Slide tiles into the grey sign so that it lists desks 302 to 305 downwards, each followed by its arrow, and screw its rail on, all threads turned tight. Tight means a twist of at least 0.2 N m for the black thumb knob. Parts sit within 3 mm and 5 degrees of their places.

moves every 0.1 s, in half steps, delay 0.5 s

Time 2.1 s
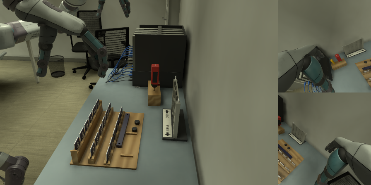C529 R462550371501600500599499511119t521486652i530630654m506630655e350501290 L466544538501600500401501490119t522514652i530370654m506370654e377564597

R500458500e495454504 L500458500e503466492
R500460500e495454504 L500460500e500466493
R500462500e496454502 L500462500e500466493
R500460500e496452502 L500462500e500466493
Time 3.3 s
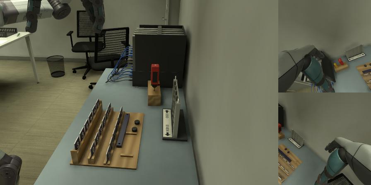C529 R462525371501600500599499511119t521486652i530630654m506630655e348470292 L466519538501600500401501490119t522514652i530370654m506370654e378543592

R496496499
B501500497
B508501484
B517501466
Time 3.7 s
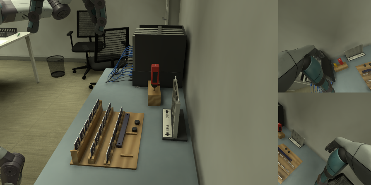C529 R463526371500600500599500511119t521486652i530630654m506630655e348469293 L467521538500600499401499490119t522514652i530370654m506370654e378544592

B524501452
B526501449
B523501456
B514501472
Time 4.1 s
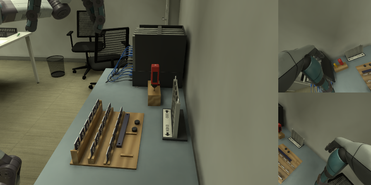C529 R462526370500600500599500510119t521486652i530630654m506630655e348469293 L467520537500600499400500490119t521514652i530370654m506370654e379544592

hold
hold
L487492508
L499498502500500500500
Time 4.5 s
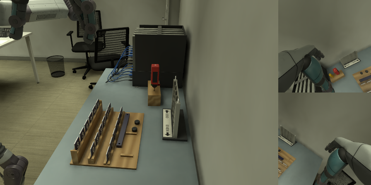C529 R462526350500600500600500497119t521486652i530630654m506630655e338469289 L490521515499600499400499504119t522514652i530370654m506370654e406544582

hold
hold
hold
hold
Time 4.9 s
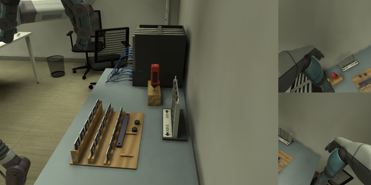C529 R460525346500600500600500494119t521486652i530630654m506630655e335469288 L493520510500600500400500507119t522514652i530370654m506370654e416544577

hold
hold
Le497492505
Le483476517
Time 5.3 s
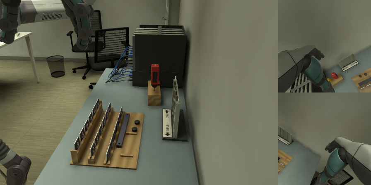C529 R461526345500600500600500493119t521486652i530630654m506630655e335469288 L494520510499600500400499507119t522514652i530370654m506370654e416544577

Le476462524
Le472456526
Le469458527
Le471458524
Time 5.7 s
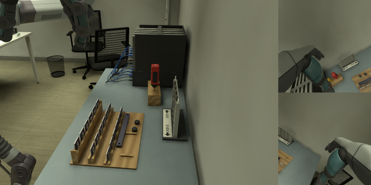C529 R460525346500600500600500493119t521486652i530630654m506630655e334469288 L493520510499600500400499507119t522514652i530370654m506370654e416543577

Le475460519
Le476464517
L501496498e474458516
Le475462514
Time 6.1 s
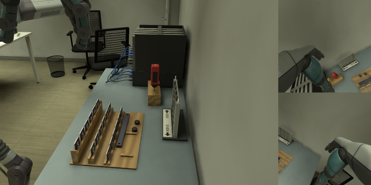C529 R460526346500600500600500493119t521486652i530630654m506630655e334469288 L493520510499600500400499507119t522514652i530370654m506370654e410534583

Le478462511
Le474462513
Le475462512
Le479466509
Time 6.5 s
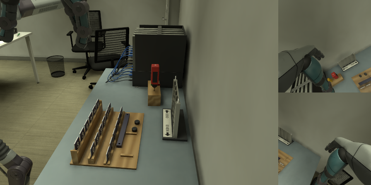C529 R461526346500600500600500493119t521486652i530630654m506630655e334469288 L494520510499600500400499507119t522514652i530370654m506370654e406528586

Re499500502 Le481468506
Le479466505
Le480464503
Le478462504
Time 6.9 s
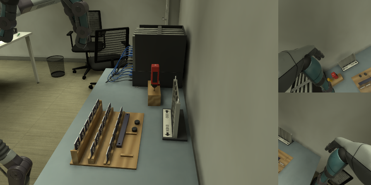C529 R461525346500600500600500494119t521486652i530630654m506630655e334468288 L493520510499600500400499507119t522514652i530370654m506370654e400517589

Le479462502
Le483468500
Le481464499
Le477464501
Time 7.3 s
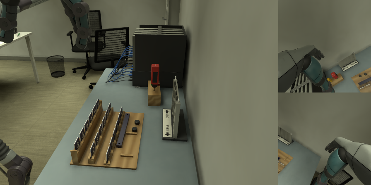C529 R461526346500600500600500493119t521486652i530630654m506630655e334468289 L493520510499600500400499507119t522514652i530370654m506370654e396510590

Le478464499
Le480464498
Le481464496
hold
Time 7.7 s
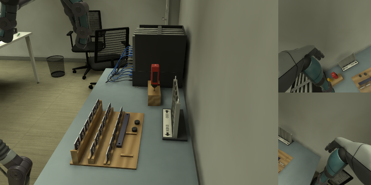C529 R461526346500600500600500493119t521486652i530630654m506630655e334468289 L493520510499600500400499507119t522514652i530370654m506370654e393504590

hold
hold
hold
hold
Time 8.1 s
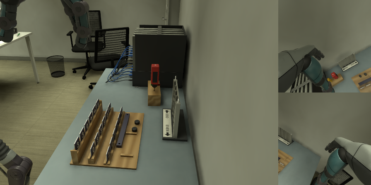C529 R461526346500600500600500493119t521486652i530630654m506630655e334468289 L493520510499600500400499507119t522514652i530370654m506370654e388496590

hold
L501506496500504500500t500497501i500503501m500503500
L501516491500508500500t500494501i500507501m500507500
L503532482500514500500t500490501i500510501m500510500e511528505
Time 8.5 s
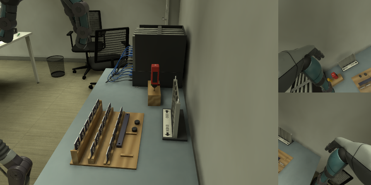C529 R461526346500600500600500493119t521486652i530630654m506630655e334468289 L493520510499600500400499507119t522514652i530370654m506370654e387494590

L504548476500522500500t500489501i500510500m500511500
L507566469500528500500t500489500i500509500m500511500
L508572461500534500500t500490500i500510500m500511500
L505582457500538500500t500490500i500510500m500511500e517528500
L507584456498538499500t500490500i500511500m500511500e518528498
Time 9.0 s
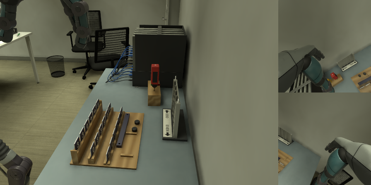C529 R460526346500600500600500494119t521486652i530630654m506630655e334468289 L493523508499600500401499513110t522507653i530378655m506376654e388496590

L507584456497538500500t500489500i500510500m500511500e522530496
L507584456499538502500t500490500i500511500m500511500e527530492
L508582457500538500500t500491500i500511500m500511500e530528489
L508580457498538499500t500491500i500511500m500511500e531530487
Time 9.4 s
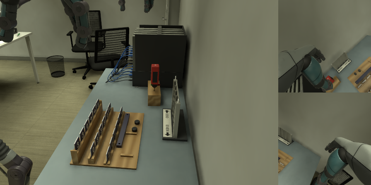C529 R461526346500600500600500493119t521486652i530630654m506630655e334468289 L495539500499600501407499536084t522494653i530391655m506390654e392503590

L507580456497538500500t500491500i500511500m500511500e532530486
L507574456497538500500t500491500i500511500m500511500
L507570456500538500500t500490500i500511500m500511500
L505572457500538500500t500489500i500506500m500510500
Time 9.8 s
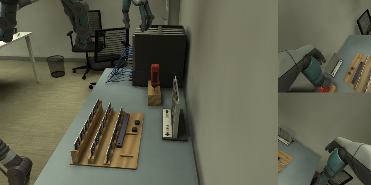C529 R461525346500600500600500493119t521486652i530630654m506630655e334468289 L496554492499600501419499558061t522483653i530402655m506402655e396508589

L507570456500538500500t500489500i500507500m500505500
L507566456500538500500t500498499i500504499e542530468
L507564456500538500500t501489497i500512497m500505498e545532463
L507560456498538499500t499498500i500502500m500502500e544534462
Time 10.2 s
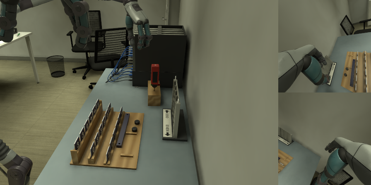C529 R461525346500600500600500493119t521486652i530630654m506630655e334468289 L498570482499600500438499579037t522473654i530416655m506416655e404514586

L505560457499538502500t500497500i500501500m500501500
L508550457500536500500t501488497i500506498m500504499
L507556456500536500500t500500501i500498500m500499500
L507552456500538500500t499502501
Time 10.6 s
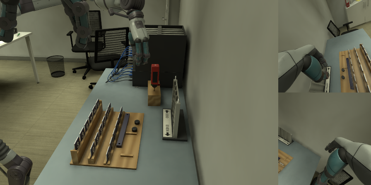C529 R461525346500600500600500493119t521486652i530630654m506630655e334468289 L499586472500600501467499594017t522462653i530426654m506424654e416523577

L507548456500538500500i500494502e541532446
L507546456500538500500e541528441
L505542457500536500500e540528440
L504542459500536500500
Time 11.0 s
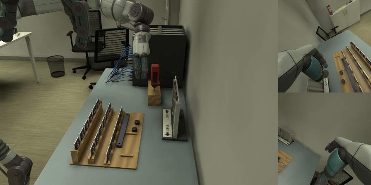C529 R461526346500600500600500493119t521486652i530630654m506630655e334468289 L501599462500600500494500600003t523453651i530431653m506428653e425531568

L507536459500534500500
L504538459500534500500
L506540460501534498500
L507538459501534498500e532520427
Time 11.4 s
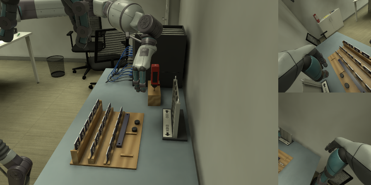C529 R461526346500600500600500493119t521486652i530630654m506630655e334468289 L502609453499600500522500598014t521459653i530425655m506425654e434538555

L507538459502534501500e530518423
L504536459502536501500e526520421
L504538459501536498500e522522420
L506536460501534498500e518520422
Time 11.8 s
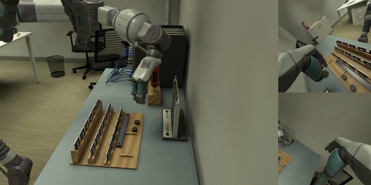C529 R461526346500600500600500493119t521486652i530630654m506630655e334468289 L503617444500600499547501589014t521459653i530425655m506425654e441545542

L504534466501528498500e518518429
L502530472503524500500
L504516481501516498500
L502510487500510500500
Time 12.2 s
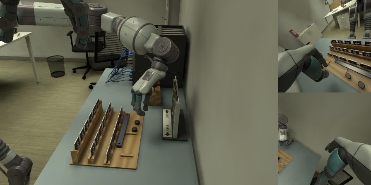C529 R461526346500600500600500493119t521486652i530630654m506630655e334468289 L505624436499600500566501575014t521459653i530425655m506425654e446549529

hold
hold
hold
hold
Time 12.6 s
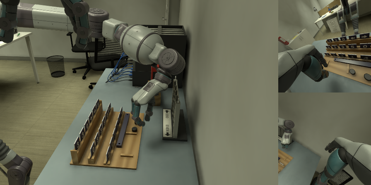C529 R461526346500600500600500493119t521486652i530630654m506630655e334468289 L506631429500600500580500560014t521459653i530425655m506425654e449553514

L496500502500504500500
L490500503500506500500
L478498507500512500500
L468498511500520500500
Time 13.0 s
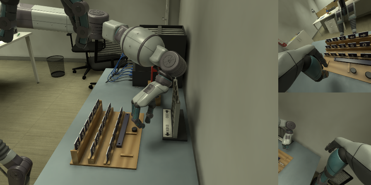C529 R461526346500600500600500493119t521486652i530630654m506630655e334468289 L506631428500600500581500558014t521459653i530425655m506425654e450554511

L458500515500528500500e497490518
L447500516500532500500
L441500517502534501500
L440504519502536501500
L441508517502538501500e496494517
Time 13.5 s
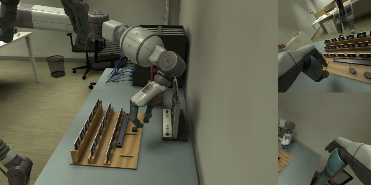C529 R461526346500600500600500493119t521486652i530630654m506630655e334468289 L503631429500600500585500552014t521459653i530425655m506425654e449554513

L442512520502538501500e497494515
L443520519502536501500e497500515
L444532517500534503500e496510512
L456540513500526503500e497516505
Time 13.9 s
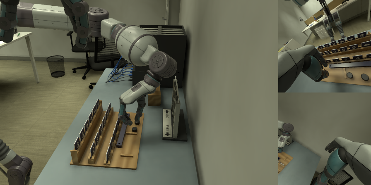C529 R461526346500600500600500494119t521486652i530630654m506630655e334468289 L491631433501600500595499530014t521459653i530425655m506425654e448552519

L471546509500518500500e496518502
L485540504
L494528501
L500510500502500501500
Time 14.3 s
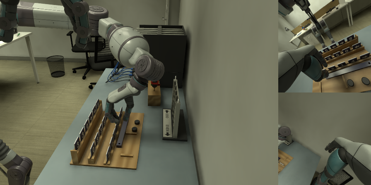C529 R461526346500600500600500493119t521486652i530630654m506630655e334468289 L480634437501600500600499506014t521459653i530425655m506425654e448552521

L500504500
hold
hold
L500506500
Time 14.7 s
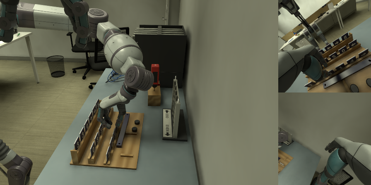C529 R461526346500600500600500493119t521486652i530630654m506630655e334468289 L473644439501600500600499492014t521459653i530425655m506425654e447556522

L500514500
L498526499
L498534499
L500532500
